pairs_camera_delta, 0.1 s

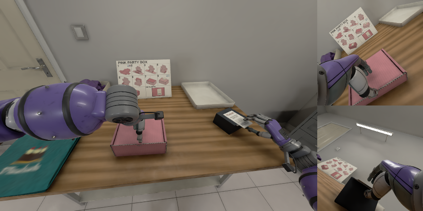R 443 91 529, -42 -13 90, -20 -95 -23, 28, tips 14 26 125, 21 68 125, 4 69 125, -13 69 121. L -71 111 424, 1 86 52, 7 51 -85, 50, tips 15 -15 125, 21 -79 126, 4 -79 126, -13 -80 121. Base. Camera 463, 0 -81 -59

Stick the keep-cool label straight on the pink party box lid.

R: position x=+0 y=+0 z=+0 rotation rx=-0.1 ry=+0.1 rz=+0.0 grip=-2 thumb thumb_x=+1 thumb_y=+2 thumb_z=+0 index index_x=+0 index_y=-1 index_z=+0 middle middle_x=+0 middle_y=-1 middle_z=+0 ring ring_x=+0 ring_y=-1 ring_z=+0 | L: position x=+0 y=+0 z=+0 grip=-1 thumb thumb_x=+0 thumb_y=+0 thumb_z=+0 index index_x=+0 index_y=+0 index_z=+0 middle middle_x=+0 middle_y=+0 middle_z=+0 ring ring_x=+0 ring_y=-1 ring_z=+0
